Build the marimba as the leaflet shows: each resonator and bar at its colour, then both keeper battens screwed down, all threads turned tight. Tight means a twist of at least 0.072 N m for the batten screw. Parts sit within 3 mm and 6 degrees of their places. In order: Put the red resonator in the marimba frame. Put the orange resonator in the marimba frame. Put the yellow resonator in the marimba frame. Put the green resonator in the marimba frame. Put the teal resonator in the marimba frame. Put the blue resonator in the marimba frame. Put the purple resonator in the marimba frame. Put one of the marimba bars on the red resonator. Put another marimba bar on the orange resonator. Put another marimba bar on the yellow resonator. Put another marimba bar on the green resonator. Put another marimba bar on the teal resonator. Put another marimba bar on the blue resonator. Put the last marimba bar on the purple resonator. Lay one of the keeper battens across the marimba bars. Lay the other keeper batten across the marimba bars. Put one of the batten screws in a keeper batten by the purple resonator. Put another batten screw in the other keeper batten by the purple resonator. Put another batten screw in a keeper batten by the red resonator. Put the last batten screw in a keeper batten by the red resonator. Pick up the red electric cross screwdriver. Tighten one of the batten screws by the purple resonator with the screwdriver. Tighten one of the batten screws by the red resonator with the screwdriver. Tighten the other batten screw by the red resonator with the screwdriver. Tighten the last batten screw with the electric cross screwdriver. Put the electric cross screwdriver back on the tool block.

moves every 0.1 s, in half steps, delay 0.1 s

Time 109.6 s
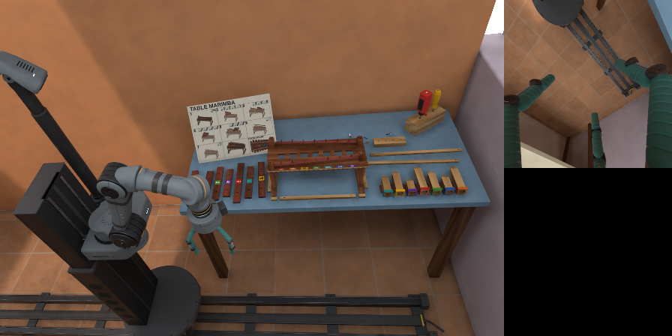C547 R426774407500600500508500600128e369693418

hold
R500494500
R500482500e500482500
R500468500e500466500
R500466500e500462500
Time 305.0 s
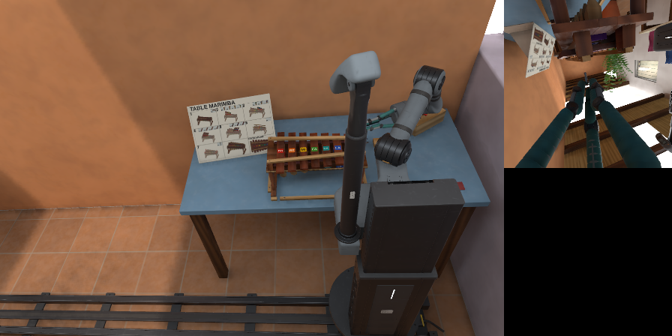C547 R577776535402507482519551416011e631719527

R497524497497498503500
R500512500500498500500
hold
hold
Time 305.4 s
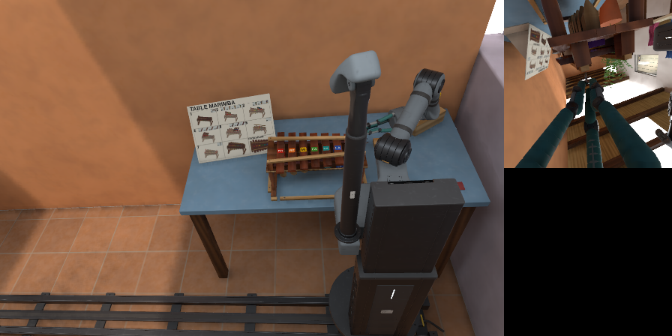C547 R577779535402506481519551416011e631722528

hold
hold
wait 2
R500504500503500503500
R500508500505500506500
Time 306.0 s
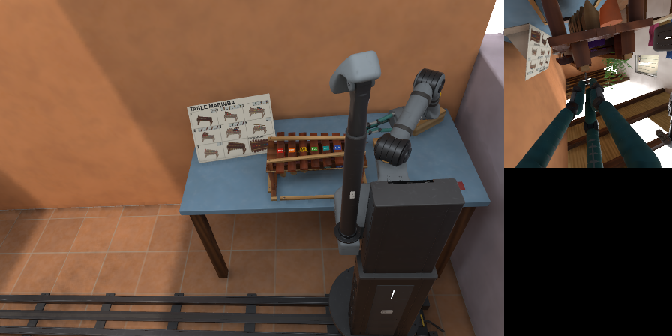C547 R577779535402506481519551416011e632723528

R501508501
R501506501
R500504500
R500504500
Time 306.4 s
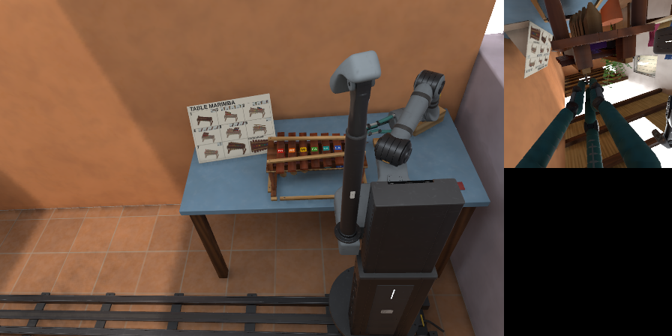C547 R577780535402504482518553417011e632725529

hold
hold
hold
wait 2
R499504499
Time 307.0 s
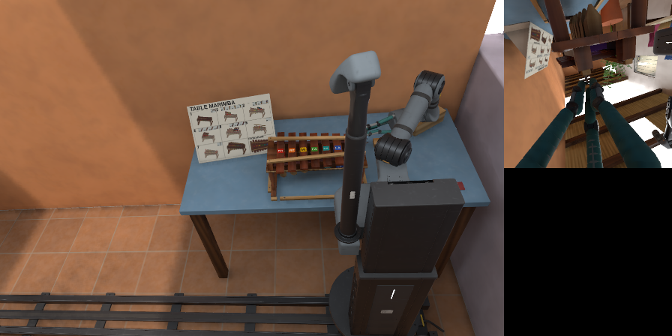C547 R577781535402504482518553417011e632725529

R499506499
R499506499
R500508500
R500510500
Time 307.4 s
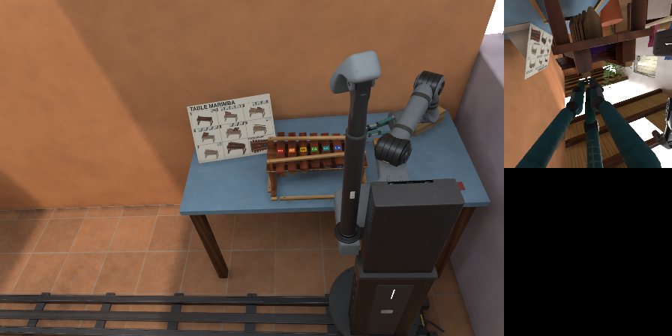C547 R577782535402504482518553417011e633726530

R500510500
hold
R500502500
hold
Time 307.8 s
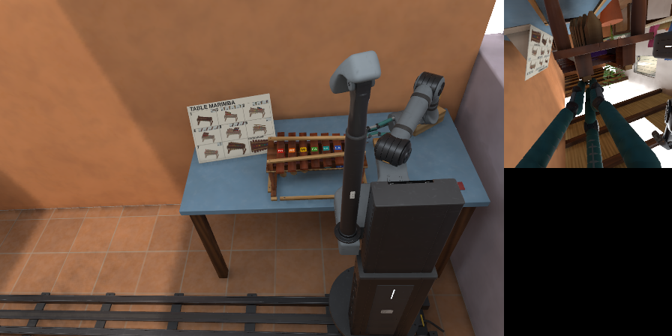C547 R577783535402504482518553417011e633727530

hold
R500500500500500500507
hold
hold
hold
